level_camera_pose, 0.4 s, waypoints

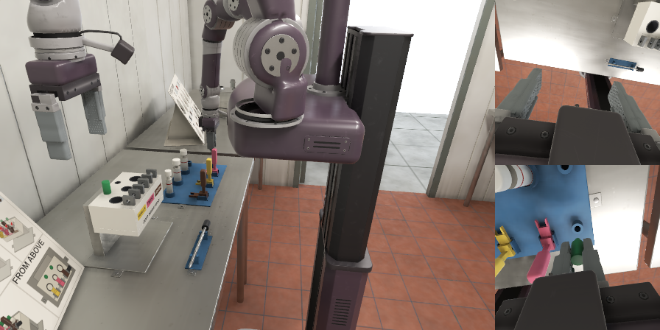R -136 518 1248, 0 100 0, 12 0 99, 17. L -262 196 493, 0 100 0, 12 0 99, 94. Base. Camera 624, 1 44 90, 100 -2 0
R466629562500600500512500599017 L435549373500600500512500599094 B500500500

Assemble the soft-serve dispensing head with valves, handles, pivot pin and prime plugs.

R458611548501600499512501599000 L435549373500600501512499599094
